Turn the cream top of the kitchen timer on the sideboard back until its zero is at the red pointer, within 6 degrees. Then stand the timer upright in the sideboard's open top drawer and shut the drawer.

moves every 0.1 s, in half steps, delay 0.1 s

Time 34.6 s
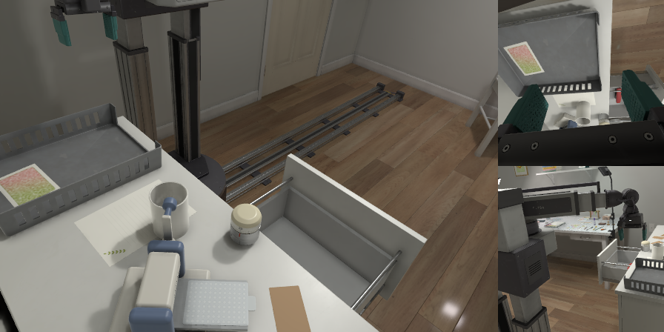C539 R418573442500600491570506571094e425524470

hold
R509500495504496502500
R521500488506488505500
R533500478511480510500
R542500471514472513500
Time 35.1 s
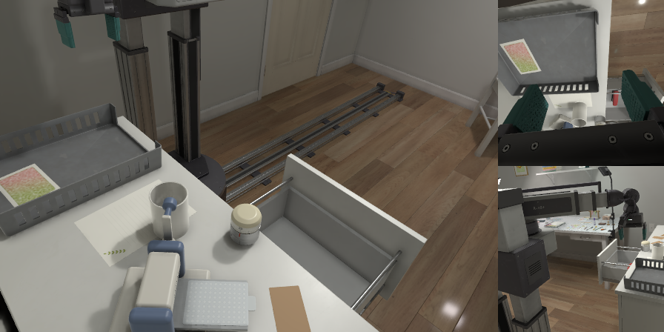C539 R422573440497600496564505577094e429524466

R548498467516470514500
R551498467516468514500
R554496466514468513500
R555496462512466512500
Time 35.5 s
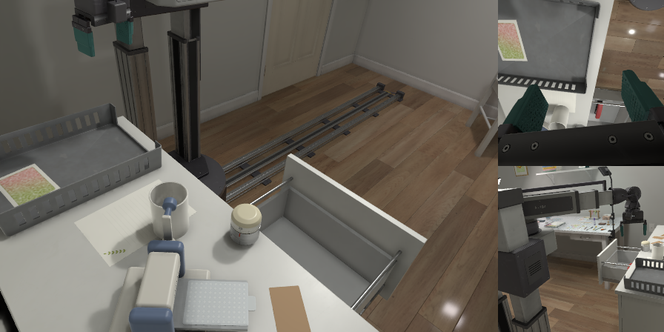C539 R433572433486599505544502590094e441524455

R558496461508464511500
R559496459505462509500
R560496457501462507500
R561496456500462509500
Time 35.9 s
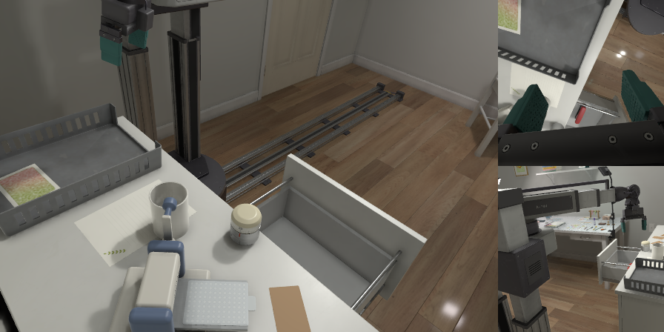C539 R445572424478597504518500598094e455524447

R562498456500462509500
R562498456500464509500
R560496457498464508500
R561494456498462508500
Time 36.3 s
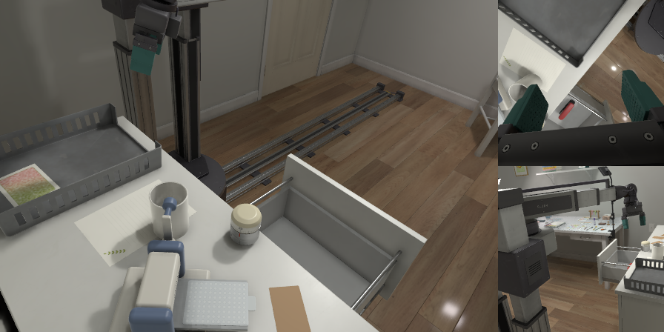C539 R456571416471596498494500600094e465524442

R561496456498462508500
R563496455498462508500
R562494456497462507500
R562494456495462506500
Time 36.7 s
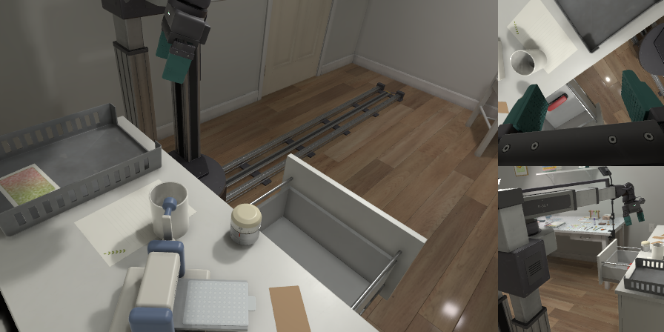C539 R471570405467594487463500593094e481524436

R561494456495462506500
R561494454496462509500
R563494455494462508500
R563494455493464506500
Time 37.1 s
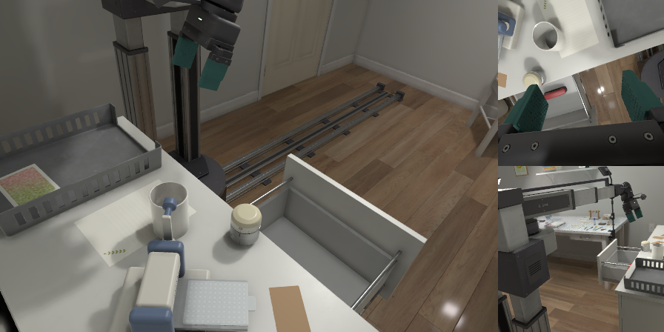C539 R484568396467591474439500579094e493524432

R563494455493462506500
R563494455493462506500
R565494455493462506500
R565492455493462506500
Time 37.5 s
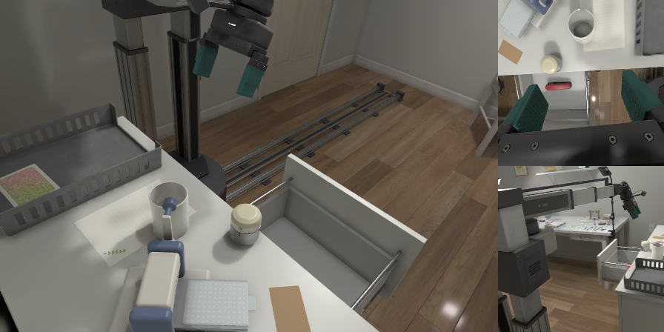C539 R498567386472588462420500560094e503524428

R565492455491462505500
R564492457492464503500
R555492462492468503500
R547494467493472501500
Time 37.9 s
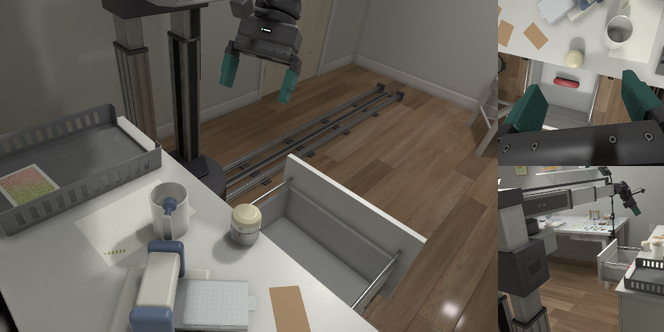C539 R511566377480585451407500536094e511524424

R530496479496482500500
R513498491
hold
R499500502500500500500
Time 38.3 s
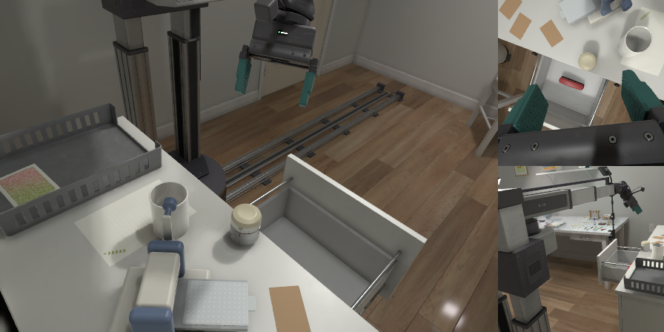C539 R515565374484584448404500529094e513524423

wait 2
R500506500e500506500
R500516500e500516500
R500528500e500528500
R500538500e500538500
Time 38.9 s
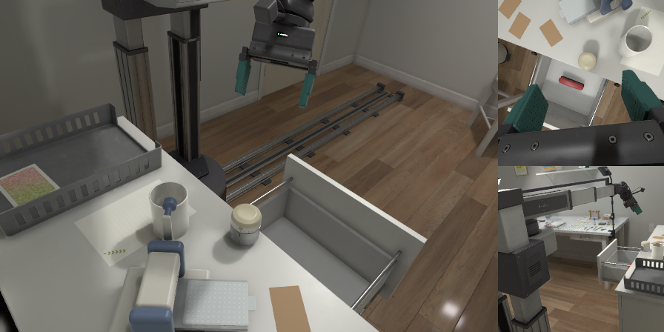C539 R515567375484584448404500529094e513527423

R500548500e499544497
R500558500e498546495
R498560499e498546495
R498554499e499546497
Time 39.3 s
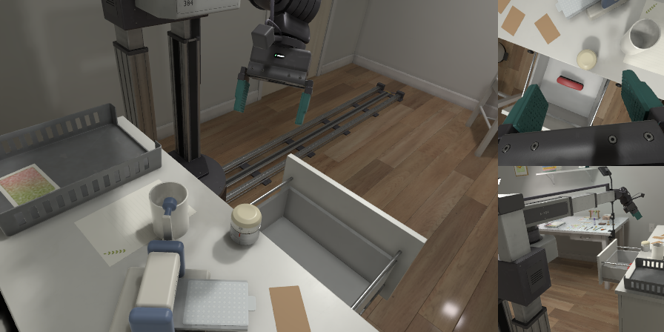C539 R515576375485584449404500529094e513534422

R500554500e500546500
R502554501e500546500
R500556500e501544498
R500556500e501544498
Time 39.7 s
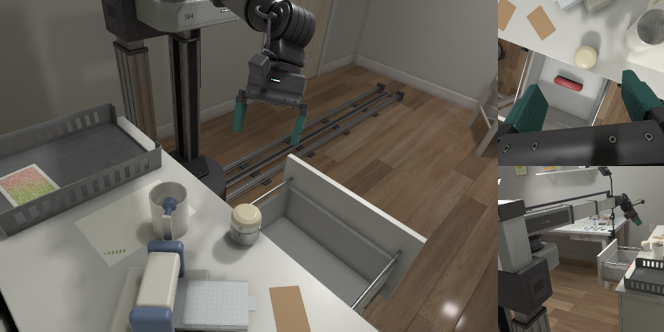C539 R515587375485585449404500529094e513547422

R500554500e500546500
R500552500e500546500
R500554500e500546500
R500556500e501546498
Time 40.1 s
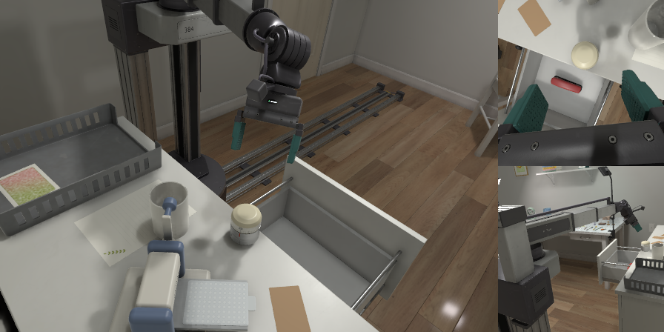C539 R515597375485585449404500529094e512557422

R500556500e501544498
R500554500e500546500
R500554500e500546500
R500554500e500544500
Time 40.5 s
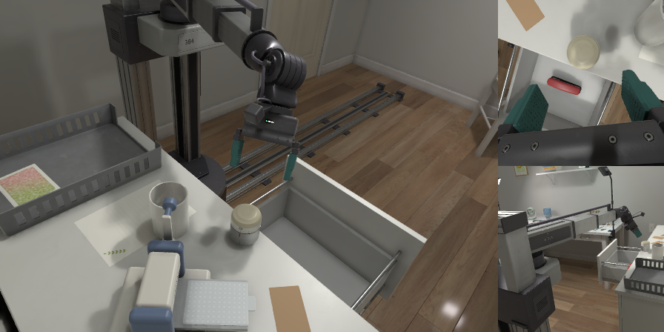C539 R515607375485585449404500529094e513567422

R500550500e500544500
R500542500e502544505
R500530500e502532505
R500514500e501516503
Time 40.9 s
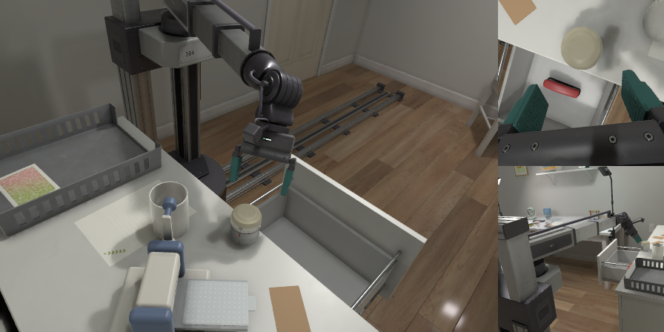C539 R515616375484584448404500529094e513576423

hold
hold
R500502500
R500510500e500512500
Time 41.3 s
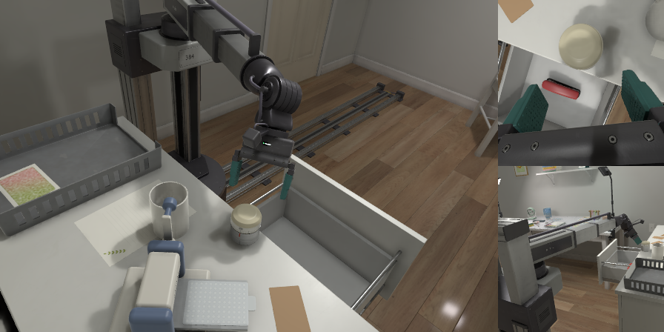C539 R515617375484584448404500529094e513576423

R500524500e500524500
R500530500e500530500
R500524500e500524500
hold
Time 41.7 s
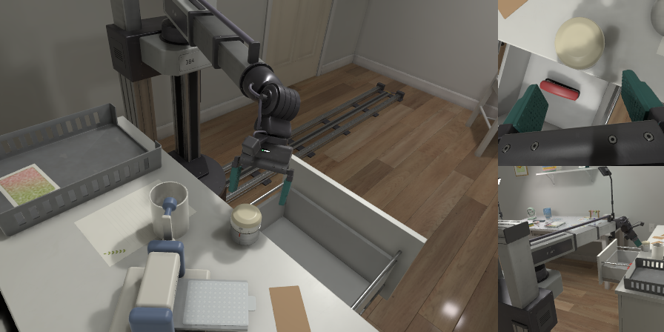C539 R515622374484584448404500529094e513580423

hold
hold
hold
R491500491500492500500
R484500482500482500484
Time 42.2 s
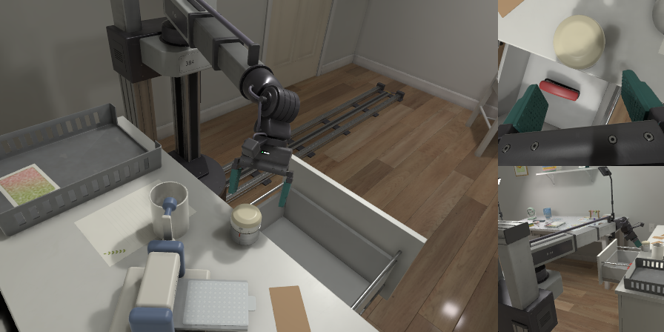C539 R515622374485584448404500528094e512581422

R480500473500476500500
R480500466500470500500
R485500462500468500500
R489500462498468499500
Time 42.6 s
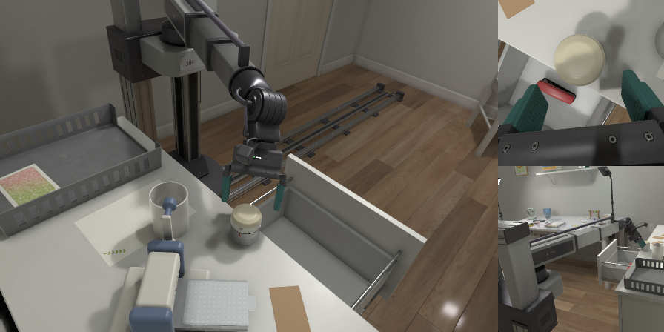C539 R511622368495584446400500509092e504581417

R495500463498470499500
R500500467500472500500
R502500472500478500500
R501498478500482500500
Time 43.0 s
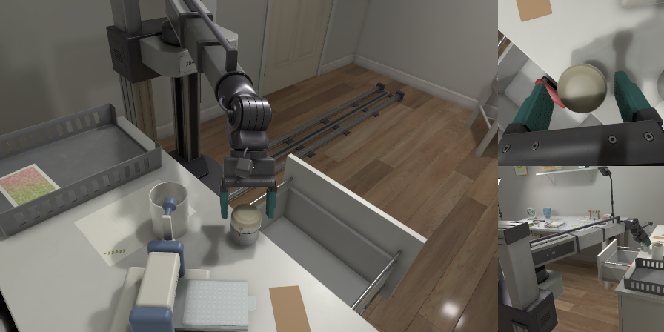C539 R510622361506584446401500488078e499582410

R501498487
hold
hold
R499500502500500500475
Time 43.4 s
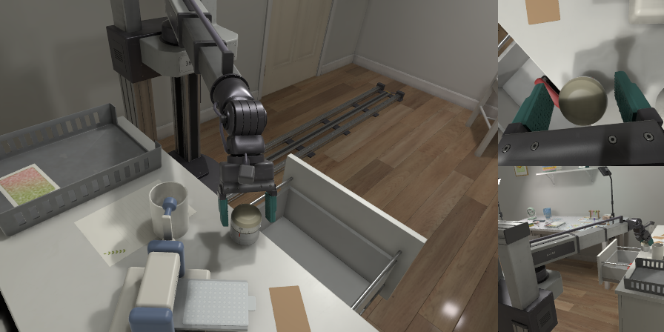C539 R510622359510584446402500482078e498581409

hold
hold
hold
hold
hold
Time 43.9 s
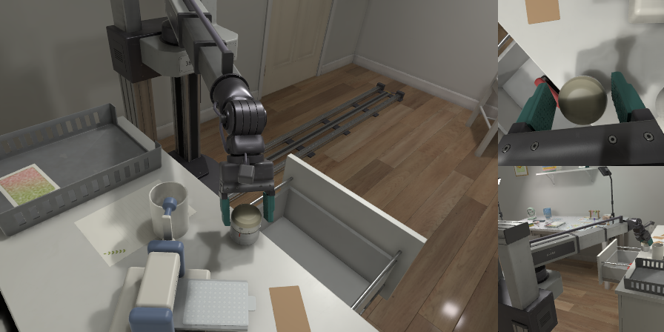C539 R510622359510584446402500482062e498581409

hold
hold
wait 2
R501498498496504498500
R501494498494508499500
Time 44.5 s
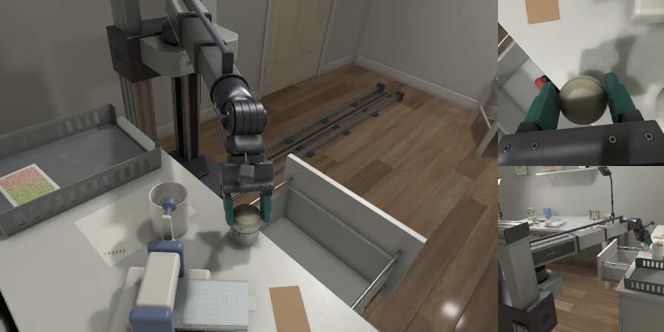C539 R510622359509583446401500483058e498581409

R498494499494518499500
R498496499496526500500
R498498499498532499500
R496498498498536499500
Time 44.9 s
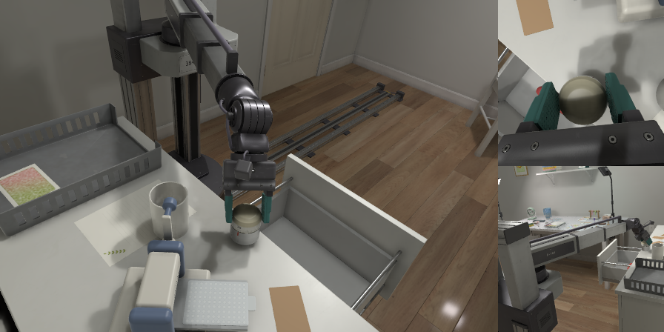C539 R510621358500582442400500500058e502582410

R494498499500538500500
R496500500500538500500
R497500501500538500500
R497500501500536500500
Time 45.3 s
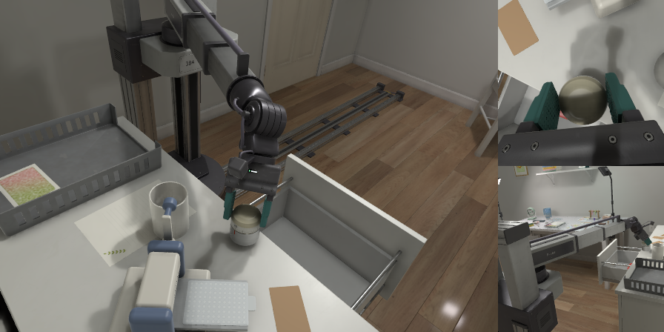C539 R509621358484581444404500528058e508582409

R496500500500536500500
R496500500500538500500
R497498501500538500500
R497498501500536500500
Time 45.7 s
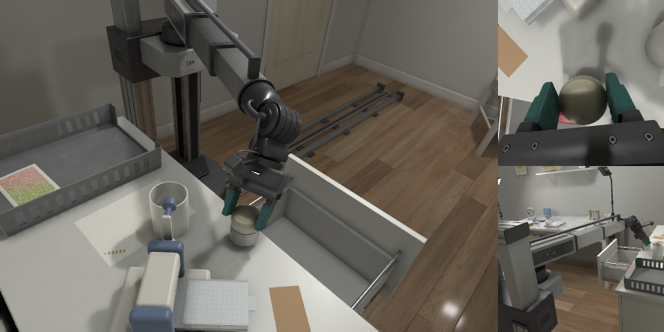C539 R508621358469581451415500553058e514582405

R497500501500536500500
R497500501500538500500
R497500501500538500500
R496500503500536500500
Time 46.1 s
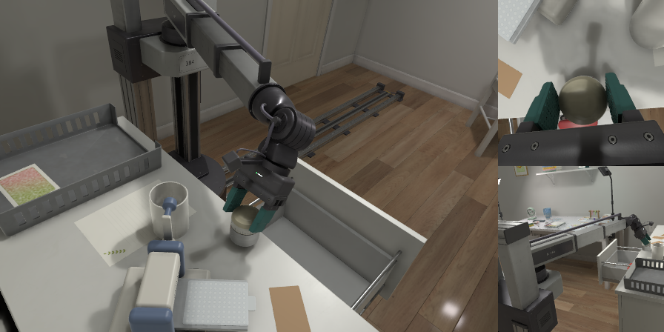C539 R508621358457582461433500574058e519581400

R496500503500536500500
R499500502500538500500
R499502502500534500500
R499502502501528498500
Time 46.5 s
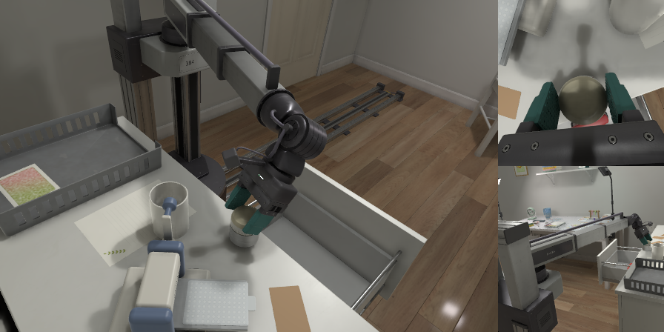C539 R507621359449582474455500589058e522582395

R499504502503518495500
R502506501503510495500
R502504501502506496500
R502502501501502498500
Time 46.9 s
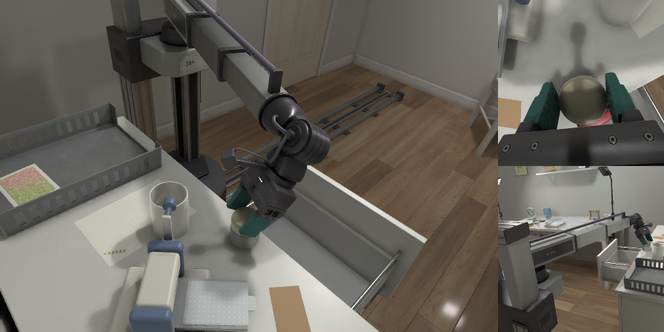C539 R507622359449584480464500593058e522582392

hold
hold
R499504497502496496500
R499506497503492495500
R500506496503480495500
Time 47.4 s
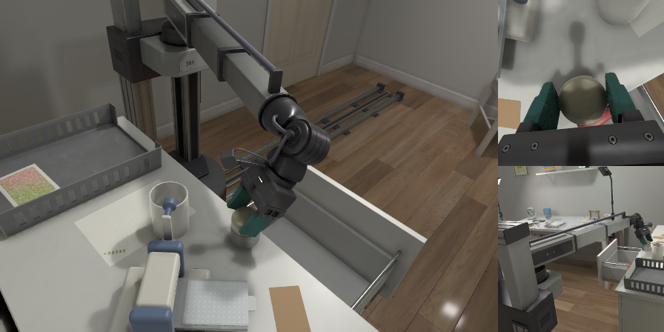C539 R507622359450584480462500593058e522581392

R500506496502468496500
R501506494502462496500
R501506494502462496500
R501506494501460498500
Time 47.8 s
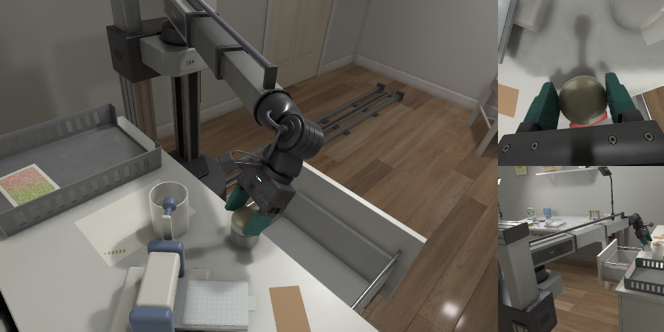C539 R507622358456585470443500582058e519581396

R503506495501460498500
R503508495501460498500
R503508495503460499500
R503508495503460499500
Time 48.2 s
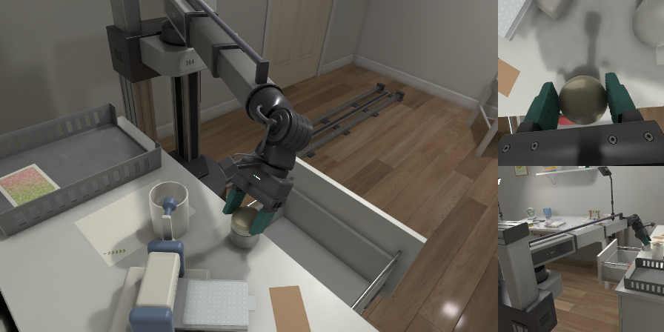C539 R508622358466585459423500563058e515582401

R503508495503460499500
R503508495503460499500
R503508495503460499500
R503508495503462499500
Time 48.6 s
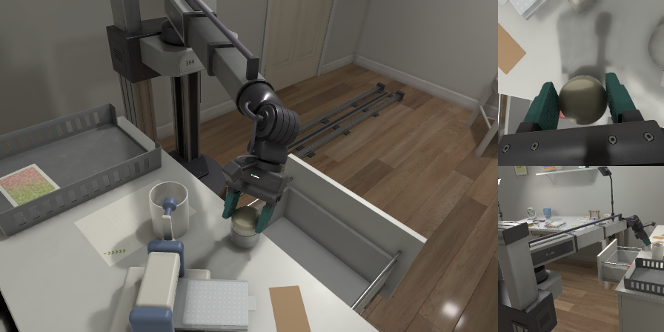C539 R509622357479585452408500539058e510582404

R503508495503462499500
R500506496500514500500
hold
hold
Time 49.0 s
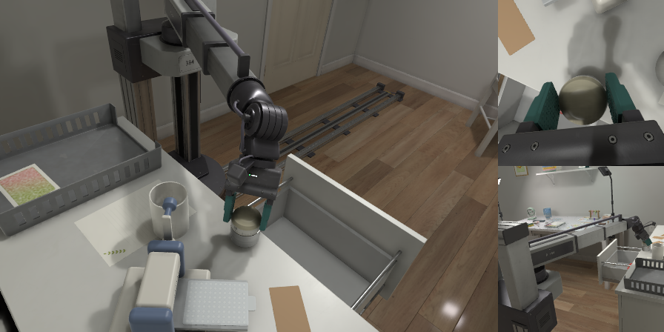C539 R509622358482585450406499534058e510582404

hold
hold
R503506493503488499500
R506506492501476498500
